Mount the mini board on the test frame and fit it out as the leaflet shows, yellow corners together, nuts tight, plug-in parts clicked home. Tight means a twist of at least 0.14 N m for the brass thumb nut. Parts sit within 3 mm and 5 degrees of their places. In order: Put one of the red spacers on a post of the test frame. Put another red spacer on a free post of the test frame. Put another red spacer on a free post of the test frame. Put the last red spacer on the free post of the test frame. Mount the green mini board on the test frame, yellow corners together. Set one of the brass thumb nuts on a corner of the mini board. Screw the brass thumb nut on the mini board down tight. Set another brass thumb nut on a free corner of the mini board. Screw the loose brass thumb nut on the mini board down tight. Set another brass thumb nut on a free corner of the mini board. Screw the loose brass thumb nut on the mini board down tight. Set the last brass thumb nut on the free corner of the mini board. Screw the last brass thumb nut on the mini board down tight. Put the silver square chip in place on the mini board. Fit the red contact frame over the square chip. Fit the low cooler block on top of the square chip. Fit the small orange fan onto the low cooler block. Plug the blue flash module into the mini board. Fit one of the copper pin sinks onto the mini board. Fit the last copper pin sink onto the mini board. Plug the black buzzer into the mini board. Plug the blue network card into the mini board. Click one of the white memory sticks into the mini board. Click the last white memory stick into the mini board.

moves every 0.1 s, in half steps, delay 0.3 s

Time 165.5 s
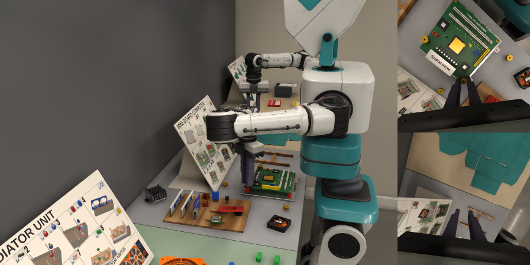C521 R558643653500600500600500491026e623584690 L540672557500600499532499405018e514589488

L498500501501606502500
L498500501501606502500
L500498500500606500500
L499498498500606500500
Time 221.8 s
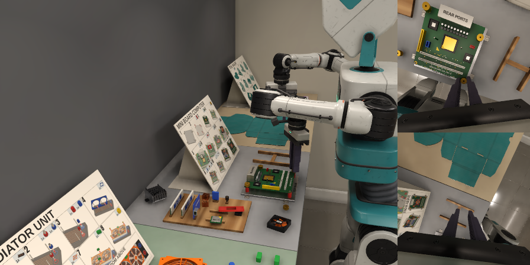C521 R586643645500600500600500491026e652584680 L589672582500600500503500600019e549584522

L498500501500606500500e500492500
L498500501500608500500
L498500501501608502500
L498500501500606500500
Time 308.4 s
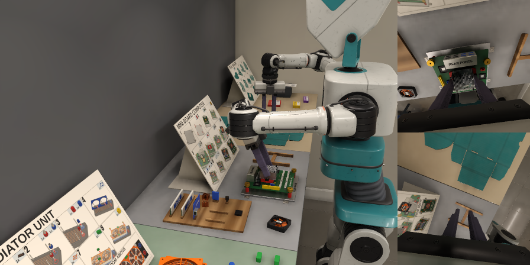C521 R575643648500600500600500491026e640585684 L563667571538591487532500595059e531594506

hold
hold
hold
L500498500
hold
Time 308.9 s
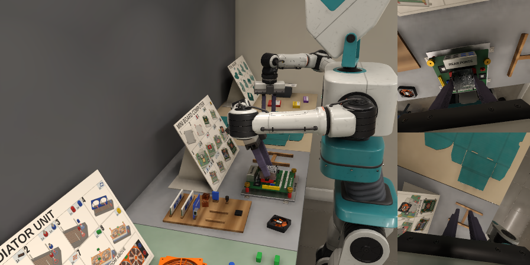C521 R574643648500600500600500491026e640585684 L563667571538591487532500595059e530594506

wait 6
L500500500500500500510
L500500500500500500508
hold
hold
hold
hold
hold
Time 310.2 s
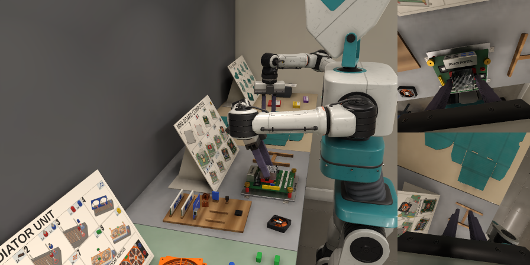C521 R574643648500600500600500491026e640585684 L563667571538591487532500595067e531594506

hold
L500480500
L499458496500498500513
L492444475498492504500
L484442453495482507500
L475458432493466514500e496456422
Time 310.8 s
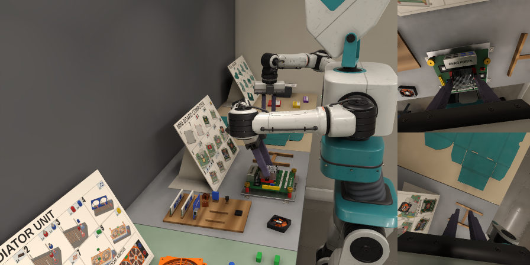C521 R574643648500600500600500491026e640585684 L563664571538591487532500595067e530592505

L466476415490450519500e502456398
L464482407490442519500e511464385
L464482407492442518500
L464482407493442519500
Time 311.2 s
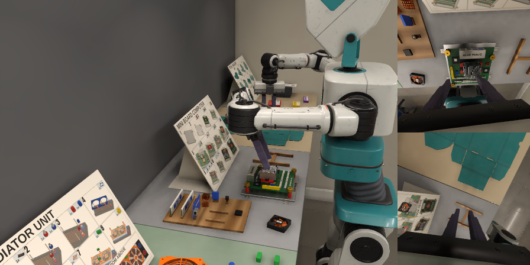C521 R574643648500600500600500491026e640585684 L558654559533594491512505599080e530583487

L463482408494440518500
L463482408496440517500
L464482409496442514500e560492392
L466484415499446511500e565498407
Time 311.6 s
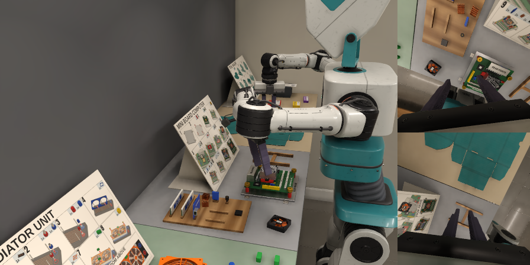C521 R574643648500600500600500491026e640585684 L550650538521598499466508594080e537578461

L470486423501450510500
L476488436499462508500
L482490452500476506500
L489494475500488503500
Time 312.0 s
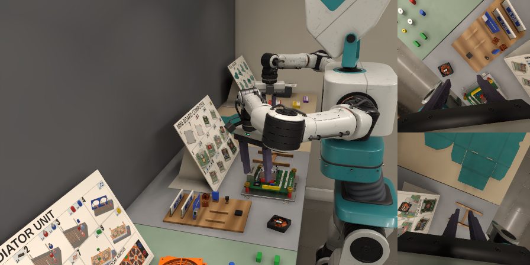C521 R574643648500600500600500491026e640585684 L543646519509599505428503570080e551579439

hold
hold
hold
B499500500
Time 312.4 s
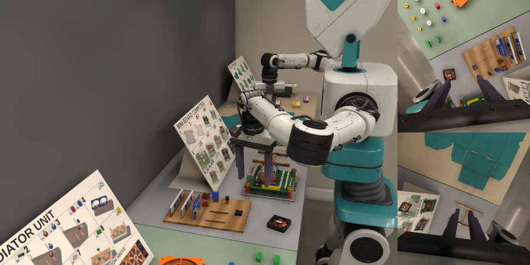C521 R574643648500600500600500491026e640585684 L540644510505600507418500557080e557580433

B491500500
B478500499
B468500499
L506498498 B470500499
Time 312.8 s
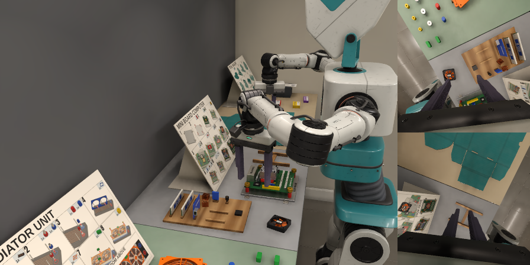C521 R575643648500600500600500491026e641585684 L540644510505600507418500557080e558580433

B483500499
hold
hold
hold
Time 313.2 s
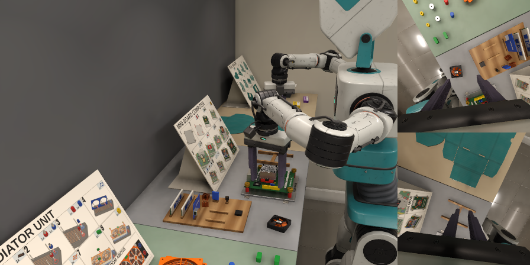C521 R587642644500600500600500491026e653585680 L552644506504600507418500557080e569580430

hold
hold
hold
L506518498502500499500
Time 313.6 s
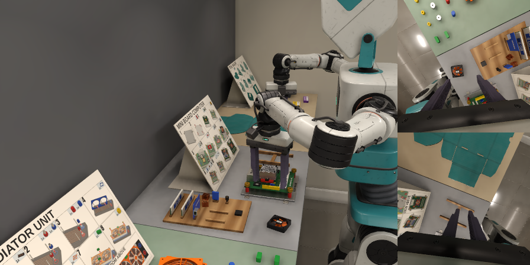C521 R586643645500600500600500491026e652585680 L551644507505600507418500557080e569580430

L513536497503500497500
L519554494505500496500
L523568493507500496500
L524574495509500495500
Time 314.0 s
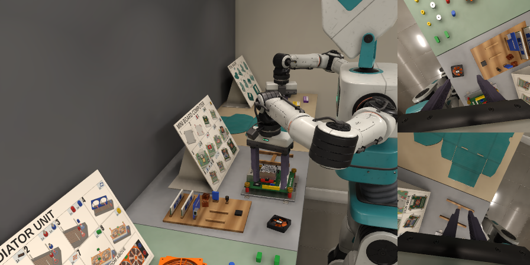C521 R587643645500600500600500491026e652585680 L552647507506600508418500557080e570582429

L524572495507500496500
L515562495503500497500
L507550496502500499500
L504538499
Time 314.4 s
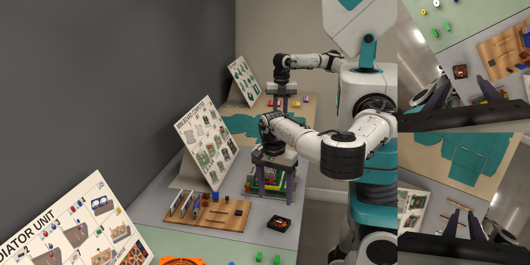C521 R587643645500600500600500491026e652585680 L557662505509599513418500557080e574588425

L502526499
L500512500
hold
L500500500
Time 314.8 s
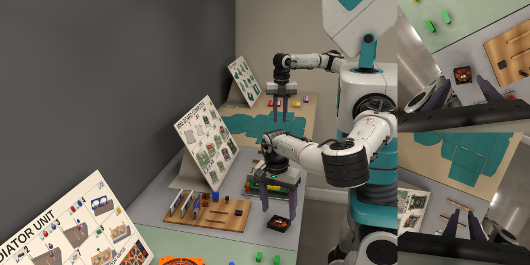C521 R587643645500600500600500491026e652585680 L559672505510598514418500557080e574590425

hold
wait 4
L501516502
L503530500
L502534499
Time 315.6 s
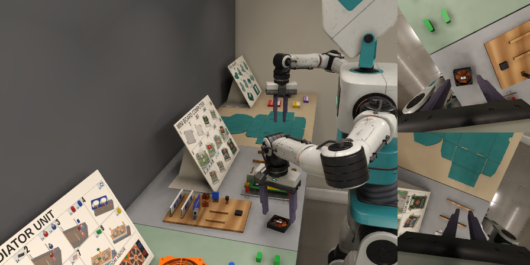C521 R587643645500600500600500491026e652585680 L559674505510599514418500557080e574590425

L500528500
L500516500e494496502
L500506500
hold
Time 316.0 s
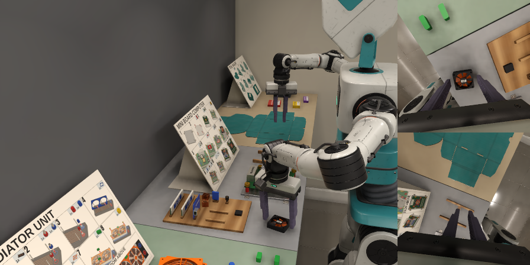C521 R587643645500600500600500491026e652585680 L559680505510598514418500557080e573592426

hold
L500500500500500500460
L502500499500500500460
L502500499500500500460
L500500500
hold
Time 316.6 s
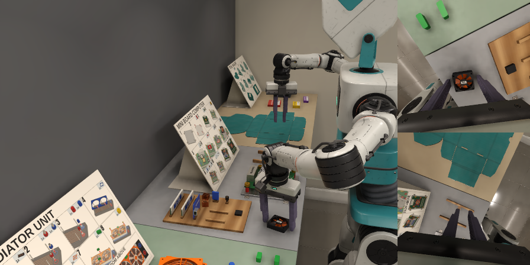C521 R587643645500600500600500491026e652585680 L559681505510599514418500557080e572591426

L500500500500500500460
L500500500500500500490
L500500500500500500490
L500500500500500500490
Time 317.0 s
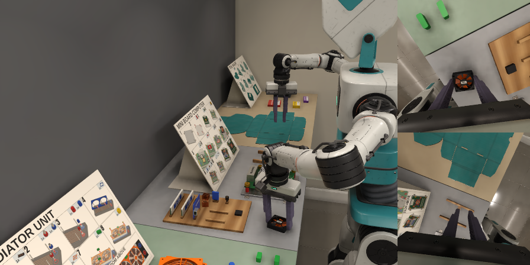C521 R587643645500600500600500491026e652585680 L560681505510599514418500557059e572591426

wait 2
L500476500
L500454506500502500500
L501442528500512500500
L503440556498524501500
L503448580497540503500
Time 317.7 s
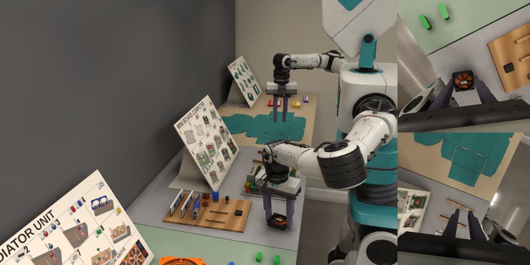C521 R587643645500600500600500491026e652585680 L559676505510599514418500558059e573590426

L505462594498554501500
L506468598498560501500e417472612
L504468600500560503500e431472615
L504468600501560502500e446478615
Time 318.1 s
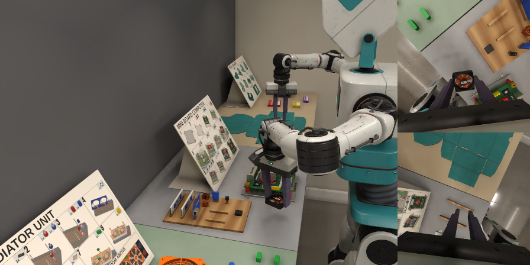C521 R587643645500600500600500491026e652585680 L560664521512599509439500579059e557586441

L506468598502562499500e459482612
L504466597502562499500
L503466598502560499500
L504470597502558496500
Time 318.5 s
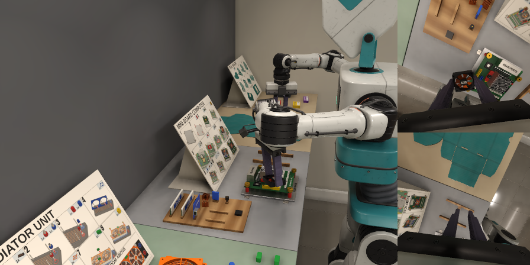C521 R587643645500600500600500491026e652585680 L561657543514599502482501598059e544580467

L505478591502554496500
L503502571502534499500e504502581
L503526550503514500500
L501534526
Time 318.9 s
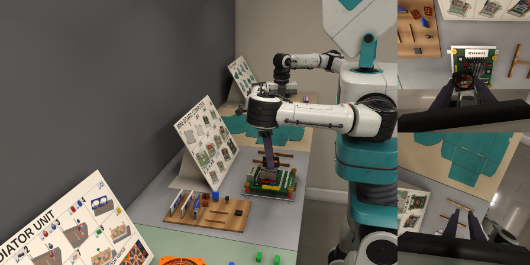C521 R587643645500600500600500491026e652585680 L562651564517598495526500597059e542579493

L499530508
L497516500
hold
L500500500
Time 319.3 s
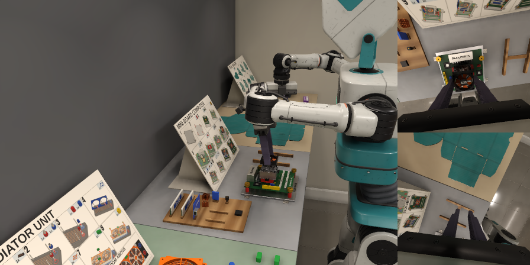C521 R586643645500600500600500491026e652585680 L562657571516599495532499595059e542582500

L500500500
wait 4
L500502500
L500506500497498500500
L500508500
L500508500
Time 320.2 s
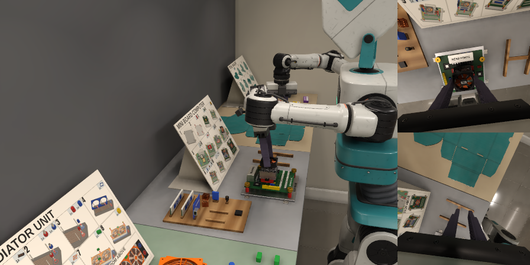C521 R587643645500600500600500491026e652585680 L562657571516599495532499595059e542583500

L500508500
L500508500
L500508500
L500510500
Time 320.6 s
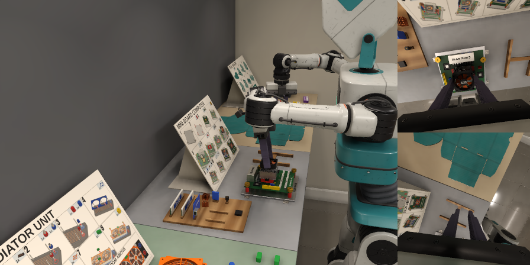C521 R587643645500600500600500491026e652585680 L562659571517598494531500595059e542584501

L500510500
L500510500
L500510500
L500508500
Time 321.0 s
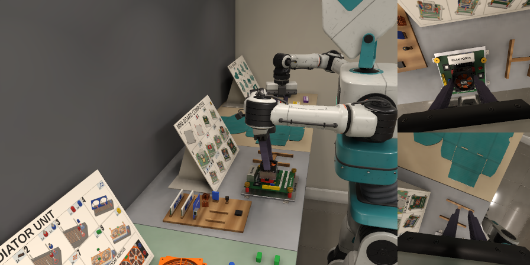C521 R587643645500600500600500491026e652585680 L562661571517598494531500595059e542585501

L500500500
hold
hold
hold
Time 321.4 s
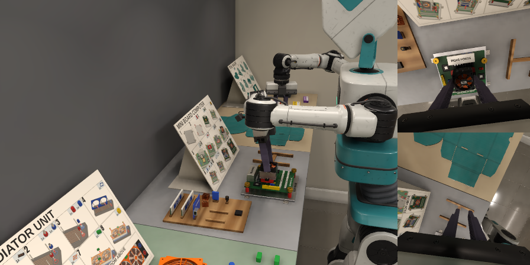C521 R587643645500600500600500491026e652585680 L562662571517598494531500595059e542585501

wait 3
L499504498
L499510498
L499514498
L500518500
L500522500
L499526498
hold
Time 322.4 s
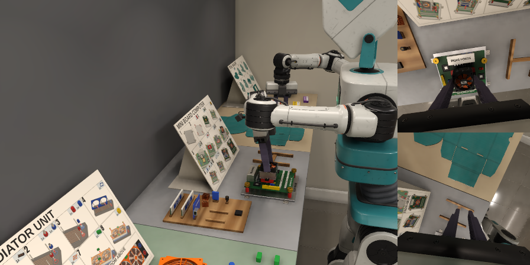C521 R587643645500600500600500491026e652585680 L562663571517598495531500595059e542586501

L499526498
hold
hold
L499520498
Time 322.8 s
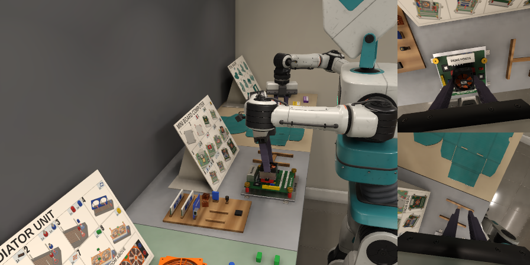C521 R587643645500600500600500491026e652585680 L562663571517598495531500595059e542586501

L499514498
L499506498
L499502498
L499500498
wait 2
L499500498499500498510
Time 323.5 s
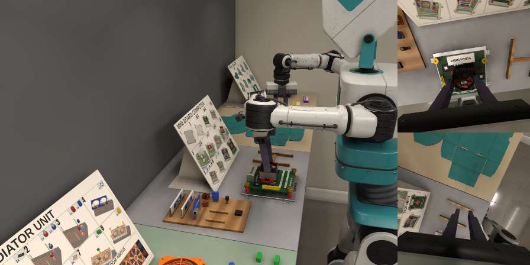C521 R587643645500600500600500491026e652585680 L562663571517598495531500595059e542586501

L499500498499500498508
hold
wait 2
L501500502500500500500
hold
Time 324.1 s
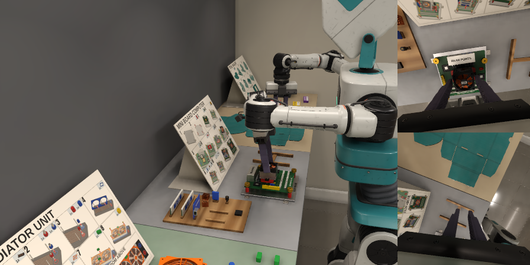C521 R586643645500600500600500491026e652585680 L562663571517598494531500595067e542586501

hold
hold
Re500492500 L500478500
L496456498500500500460
L477450486501500502460
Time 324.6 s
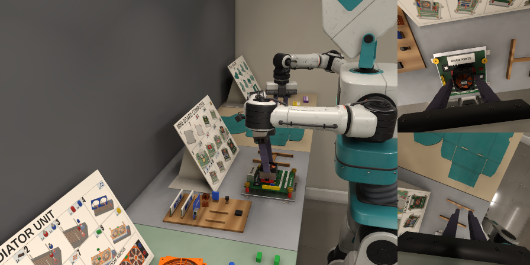C521 R587643645500600500600500491026e652585680 L562663571517598494531500595067e542586501

L453460470500500503460
L429484461501498504463
L417510453502498509500
L413522448502498509500e498504446
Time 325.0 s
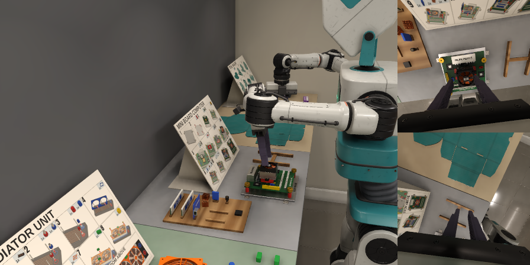C521 R587643645500600500600500491026e652584680 L557653568516599495531500595042e542581496

L411522450502498509500e501500452
L410522451504498510500
L411522450502498511500
L414522450501498510500
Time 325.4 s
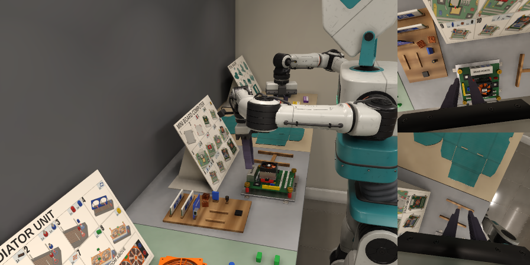C521 R587643645500600500600500491026e652584680 L538656557510599497530500596027e541581485

L418522454502498509500
L429520461502498509500
L446516468501498507500
L465518480
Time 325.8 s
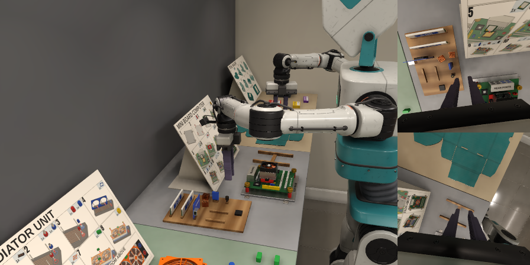C521 R587643645500600500600500491026e652584680 L519661546503600499528500596027e542584476

L482520492501500502500
L493514495
hold
hold
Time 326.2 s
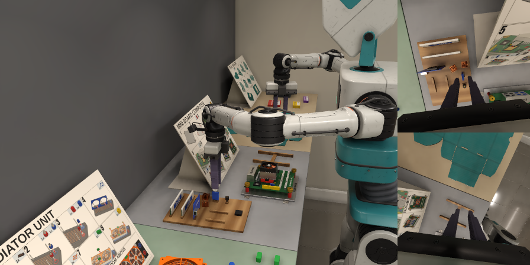C521 R587643645500600500600500491026e652584680 L510665541500600500527500596027e542587474

hold
hold
hold
hold
hold
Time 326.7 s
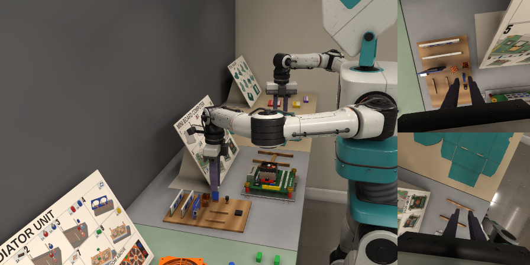C521 R587643645500600500600500491026e652584680 L510666541500600500527500596027e542587474

hold
L498510501
L500522503e497504505
L500528503e498504507
L498528501
L500524500
L502518499
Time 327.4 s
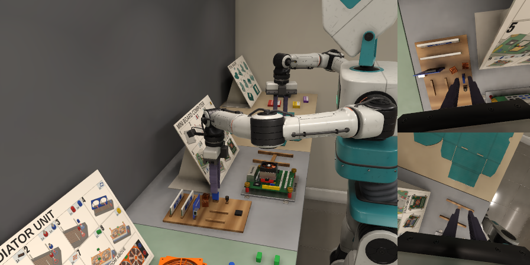C521 R587643645500600500600500491026e652584680 L510670541500600500527500596027e542588475

L500510500
hold
hold
hold
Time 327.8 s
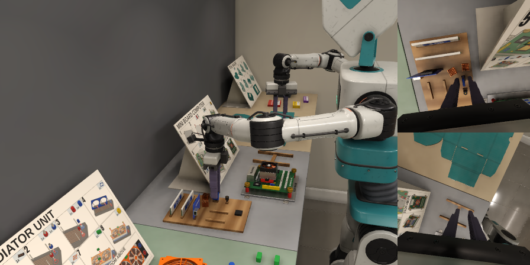C521 R587643645500600500600500491026e652584680 L510674541500600500527500596027e542590475

L502498499500502500474
hold
hold
hold
hold
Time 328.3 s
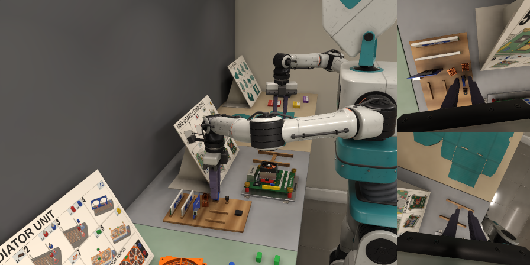C521 R587643645500600500600500491026e652584680 L510674541500600500528500596027e542590475

hold
hold
hold
L500478500
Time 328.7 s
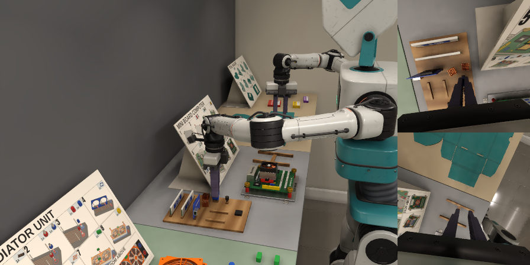C521 R587643645500600500600500491026e652584680 L510674541500600500528500596006e542590475

L506454500
L528442508
L556444515
L579454521
L593466525499502498500e501474502
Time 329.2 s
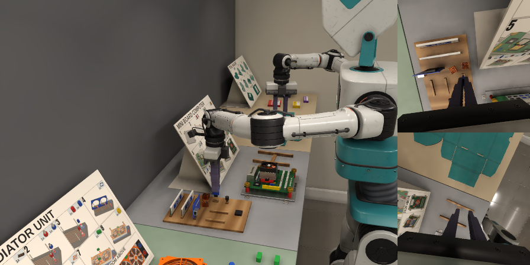C521 R587643645500600500600500491026e652584680 L513665542500600500528500596006e542586473

L599474526499504498500
L600476527
L600476527502502499500
L597478527
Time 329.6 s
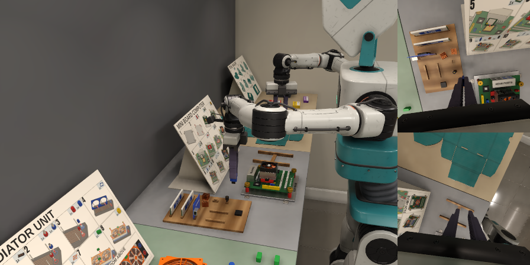C521 R587643645500600500600500491026e652584680 L532657547499600500530501595006e543581473

L594488527499502498500e496486538
L588504525499502498500e496490541
L563530517e496508535
L533548508e496524520
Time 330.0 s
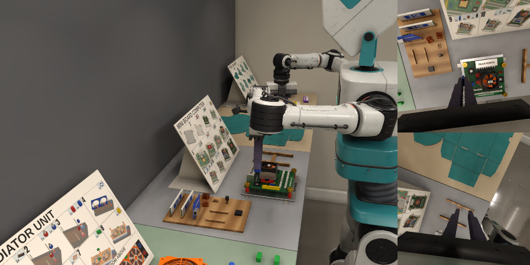C521 R587643645500600500600500491026e652584680 L554653553499600500531500595006e542578479

L514546504e497526508
L504534502e498516504
L501518502
hold
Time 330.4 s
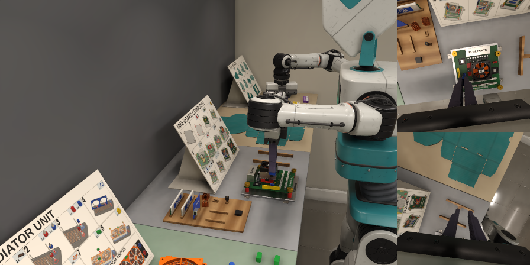C521 R587643645500600500600500491026e652584680 L563661555500600500531500595006e541581485

hold
hold
hold
hold
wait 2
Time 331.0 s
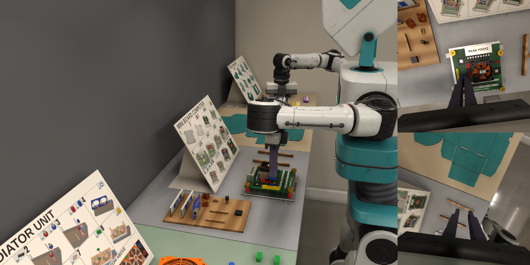C521 R587643645500600500600500491026e652584680 L563663556500600500531500595006e541582485

L497504500
L497508500
L500510500
L500510500
L500510500
L500510500
L500510500
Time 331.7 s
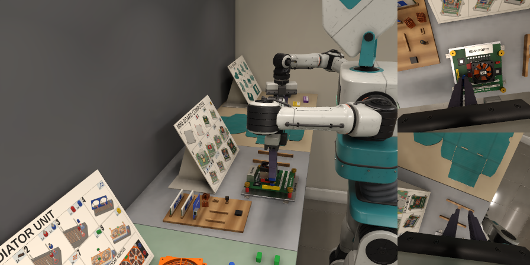C521 R587643645500600500600500491026e652584680 L563665556500600500531500595006e541583485

L499510498
L499512498
L500498500500500500500
hold
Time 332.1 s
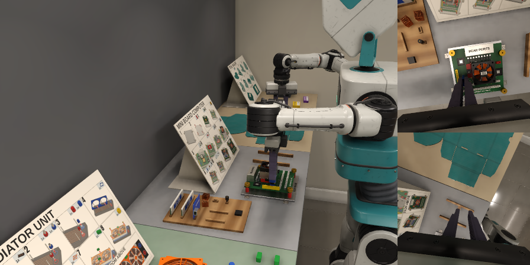C521 R587643645500600500600500491026e652584680 L563667556500600500531500595006e541584485

hold
hold
hold
hold
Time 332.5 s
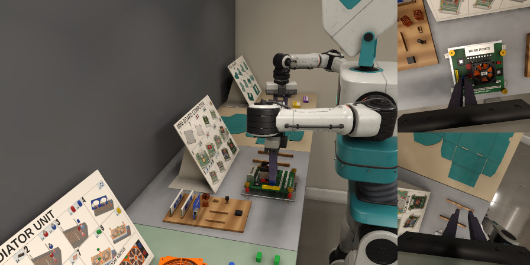C521 R586643645500600500600500491026e652584680 L563667556500600500531500595006e541584485

L499502498
L499506498
L499512498
L499518498
L499520498
L499522498
